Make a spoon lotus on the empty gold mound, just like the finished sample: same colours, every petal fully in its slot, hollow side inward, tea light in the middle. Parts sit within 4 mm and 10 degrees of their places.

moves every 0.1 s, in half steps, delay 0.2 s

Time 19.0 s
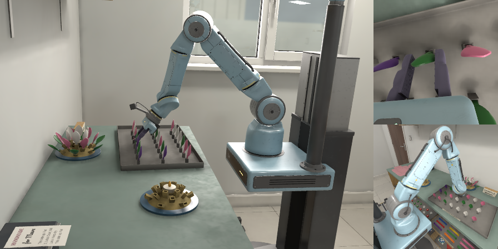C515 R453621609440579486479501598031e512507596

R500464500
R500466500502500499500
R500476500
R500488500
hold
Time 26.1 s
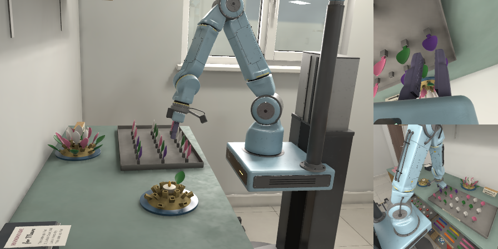C515 R492606569481596478500478402019e538489606

R466500603498570486500
R468500601496570489500
R466502603497572490500
R469502605497572490500
R469502605498572492500
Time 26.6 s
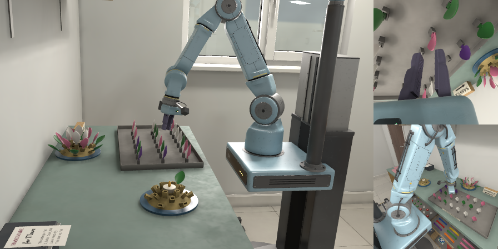C515 R482606600482598488432479430019e538490615

R469502607500572494500
R471504604500570494500
R471506604499562496500
R472508602499552498500
R479510583500536500500
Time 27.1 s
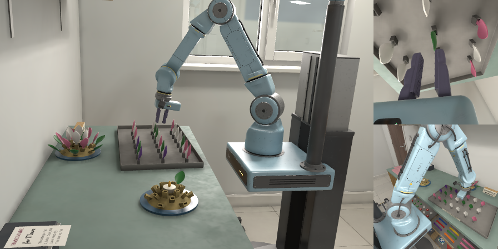C515 R473607628484599498402484487019e533494619

R484514554500516500500
R492510528
R497504509
hold
hold
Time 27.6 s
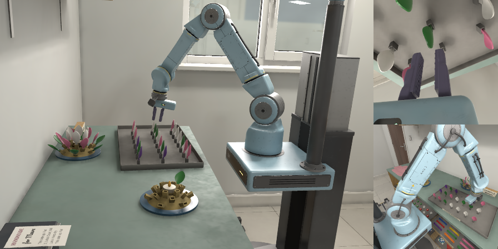C515 R470610642484599500401484503019e529498624

R497514499
R496526499501502502500
R496532499
R497528499500500500500
R498524501
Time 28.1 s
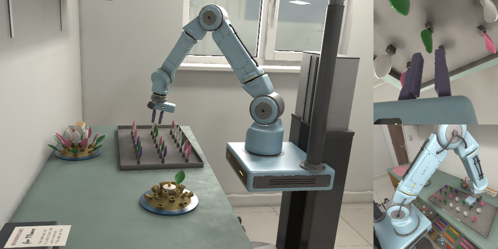C515 R469614641483599501401483504019e526500625

R498520501
R500516500
R502510499
hold
R500502500
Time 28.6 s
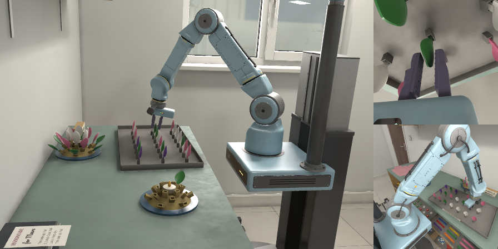C515 R469619641484599501401484504019e523503626

R500500500500500500481
R500500500
hold
hold
hold
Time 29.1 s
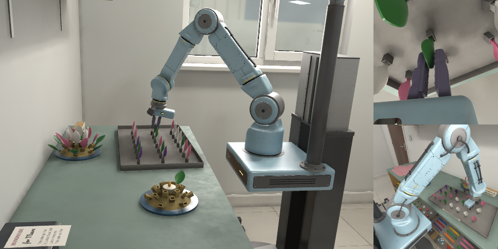C515 R469619641483599501401483504004e523503626

hold
hold
R500496500
R500492500
R500478500
R500466500
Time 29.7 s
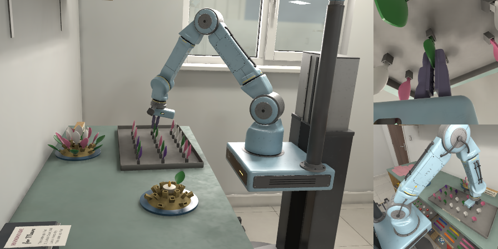C515 R469619641484599501401484504003e523503626

R500466500
R500476500
hold
R500496500
hold
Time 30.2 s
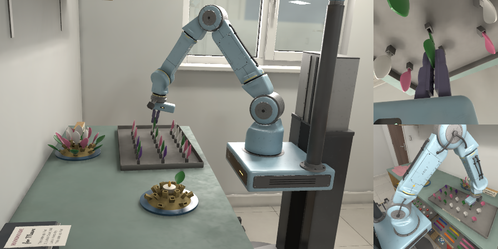C515 R469612641484599501401484504003e527499624

hold
R499484498
R499466490499502498500
R500446468496506495500e526478477
R500438443491512490500
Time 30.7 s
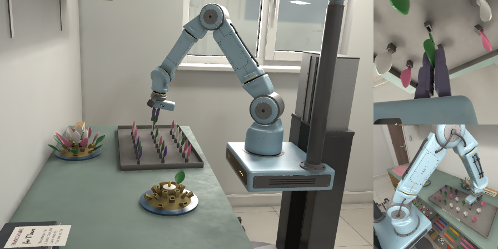C515 R469609641484599500401484504003e528498623

R501446418484520484500
R498460398480524477500
R497476387481526475500
R500488382481528475500
R501500380483528472500
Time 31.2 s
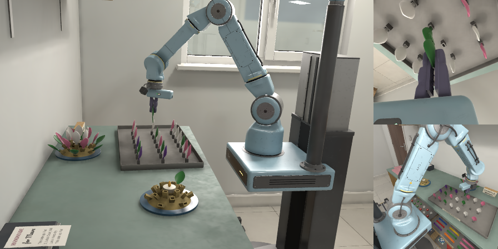C515 R469596621497599490402499521003e532493614

R500508384483526472500
R501514380484526471500e462524473
R501518380486528471500e458528474
R502522382488526468500
R500526384488526468500
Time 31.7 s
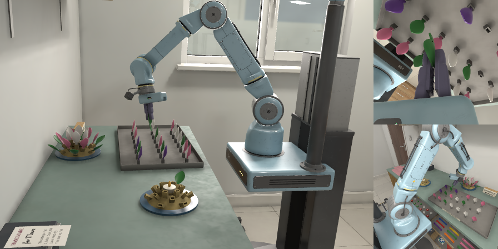C515 R469597585521594472417532545003e523498602

R500528384488524468500
R502532384489524468500
R504536383491524467500
R505536385493522466500
R505540385495522464500
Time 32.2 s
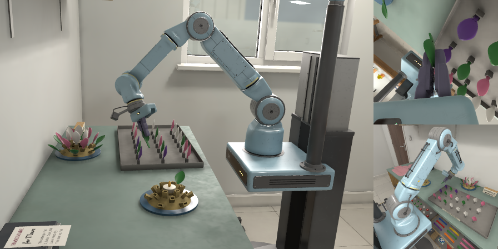C515 R470604556539582458440557556003e512507594

R506542389495520466500e454566456
R509542398495516472500
R511540412496512480500
R513532435
R512522460499502496500
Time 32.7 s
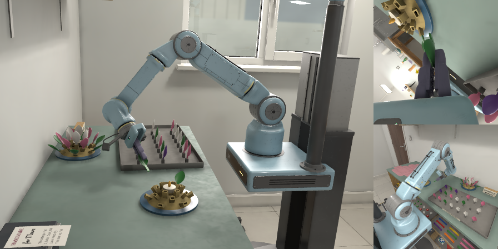C515 R472614527553566447470573562003e500524581

R508510485
hold
R500500500
hold
R502500499
R508500491499500498500
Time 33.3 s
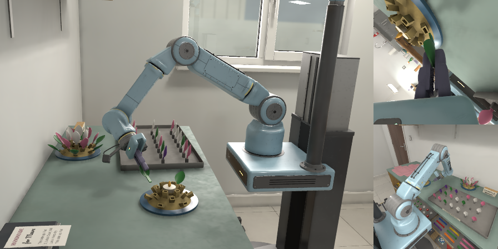C515 R474618519555564446474574562003e498529575

R515502481497500497500
R518508477
R518512479
R515512482
R510510486
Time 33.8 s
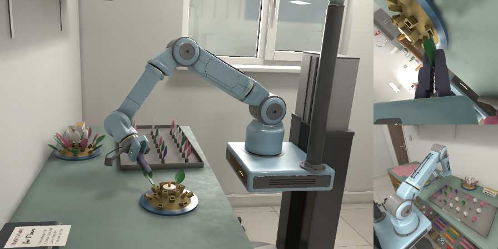C515 R478620515555562445475576561003e498529573

R508508491
R506506494
hold
hold
R501500497500500500513
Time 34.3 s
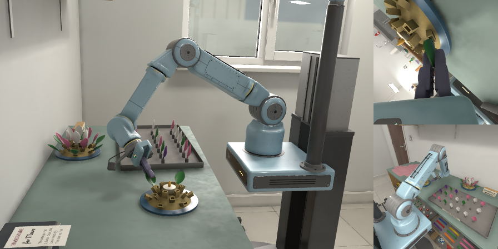C515 R480621513555562445475576561003e498530571

hold
hold
hold
R499500503
R495500510
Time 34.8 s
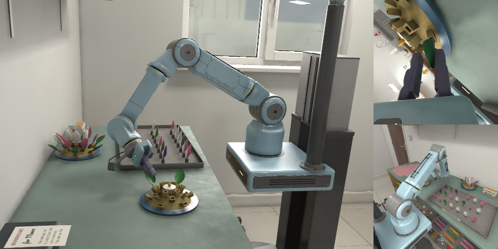C515 R480621512555562445475576561019e498530571

R487496519
R472478530
R463460541501498502500
R467456555502492514500
R482460567503486528500
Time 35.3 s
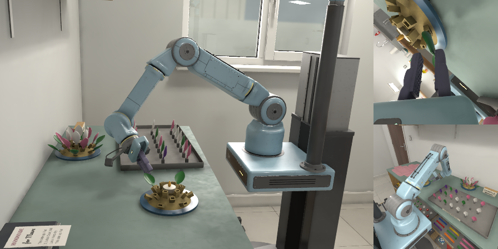C515 R475617519555563445474575561019e498528575

R497468581505478542500e541430537
R504476591509470554500e554422537
R510482596512464557500
R513484599514460556500
R516488600520456555500
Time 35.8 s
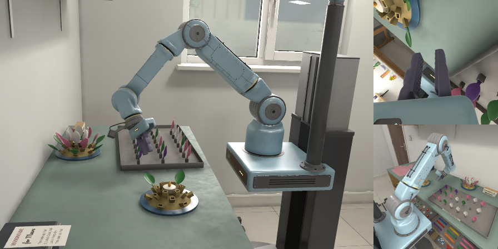C515 R473609541535585460434552554019e510510584

R519490597524456553500
R519492597527454550500
R519494599527454546500
R519500591530458541500
R518502580528464533500
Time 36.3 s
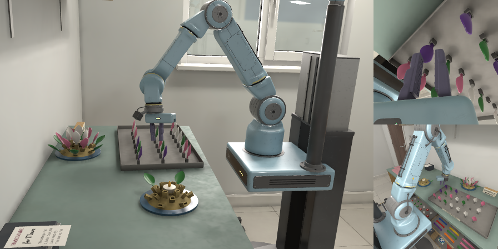C515 R478607568500599487403503524019e529494588

R513508561519476521500
R509514541509488510500
R504512520505496503500
hold
R500500500
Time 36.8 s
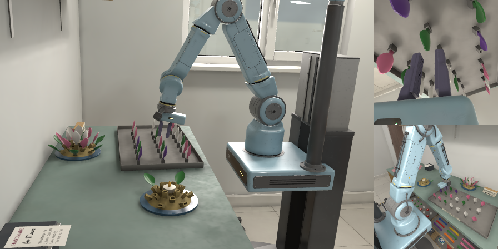C515 R481609582484599500401484504019e535491589

hold
hold
hold
R503514501
R505528503
R503534503
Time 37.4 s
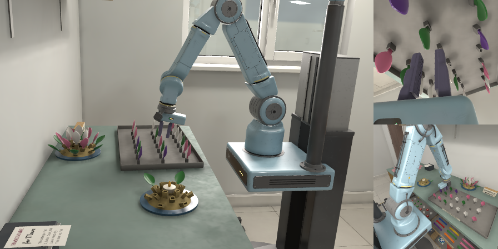C515 R481610583484599501401484504019e535491588

R501530502
R500526500
R500522500
R500514500
R500510500
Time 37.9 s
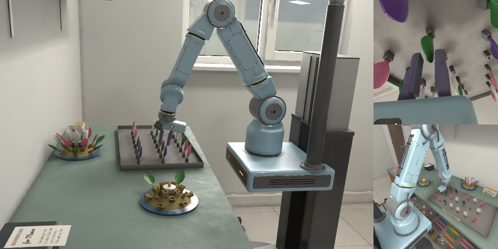C515 R482618583484599501401484504019e529495587

hold
R500502500
R500500500500500500481
hold
hold
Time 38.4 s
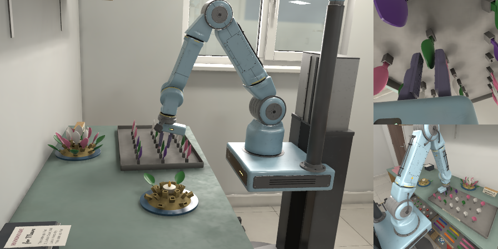C515 R482620583484599501401484504016e527496587

hold
hold
hold
hold
R500496500
R500490500
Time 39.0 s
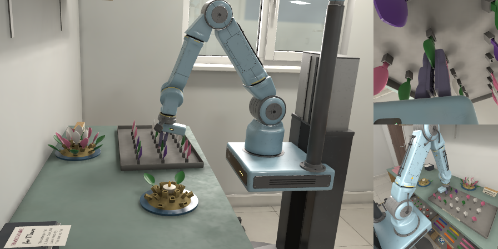C515 R482620583484599501401484504003e527496587

R500478500
R500468500
R500468500
R500476500
R500488500
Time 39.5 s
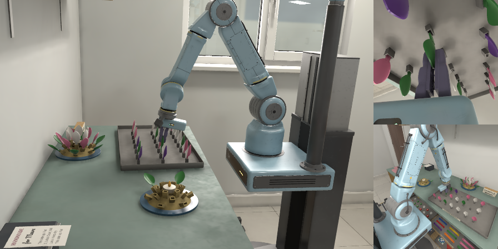C515 R482613583484599501401484504003e532493587

hold
hold
R501482496500498500500
R503462489503494501500e531482505
R508442468508482504500
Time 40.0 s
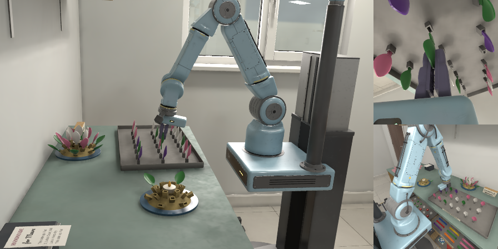C515 R482612583484599501401484504003e533492588

R515434443515470506500
R522442419521460506500
R527454407527452506500e551488462
R528468398532446507500
R531476387533442506500
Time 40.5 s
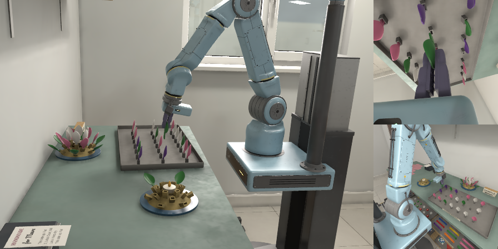C515 R487595566478597510406481470003e549486581

R533488382535442503500
R533496382536444501500
R534502384537446498500
R536508383539446498500
R536514383539448496500
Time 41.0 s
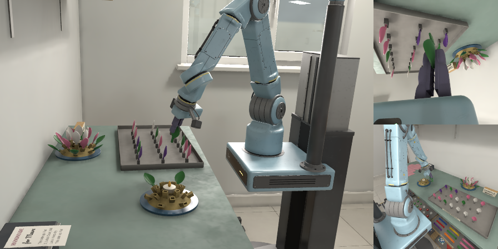C515 R496592535466590526436498423003e553489564

R536518383542448495500
R534524386544450492500
R535528388543452490500
R535532388545452490500
R534536390546454487500
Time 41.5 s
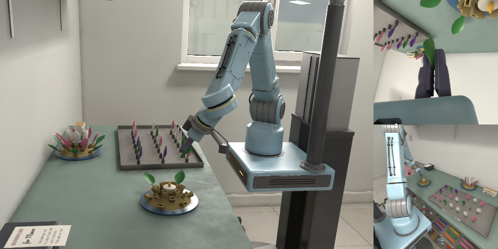C515 R506597504455580541481536409003e553503539

R534542390548456486500
R531548395548458485500
R525552408538466488500
R518552425527478491500
R504546454515488495500
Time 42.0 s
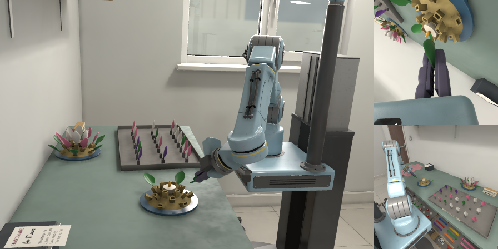C515 R514608477447567552518569429003e558523517

R493536483506494498500
R490520501
hold
R500500500
hold
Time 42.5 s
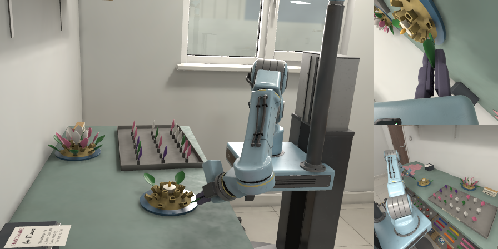C515 R515617469445564554526574438003e560539508

R498500501
R492506509
R485514518500502500500
R482518523
R480518523
R483516520
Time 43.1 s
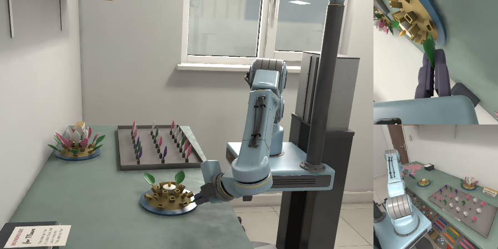C515 R512619472445564554525574438003e558539508

R487514517
R489510512
R492506509
hold
hold
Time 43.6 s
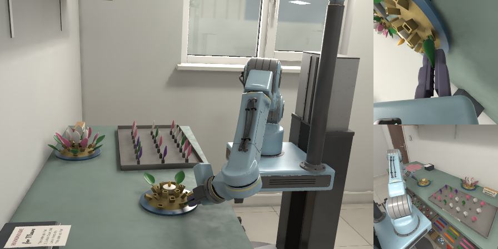C515 R509622476445564554525574438003e555538509

hold
R498500501500502500513
hold
R498502501500500500500
hold
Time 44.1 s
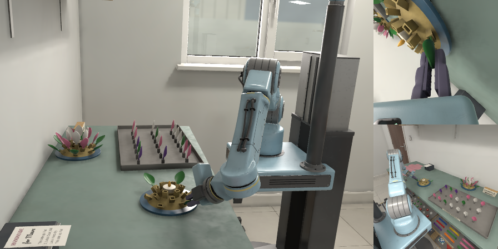C515 R508623477446564555525574438018e555538509

R503500497
R510498491
R517490480
R528474470
R532462471
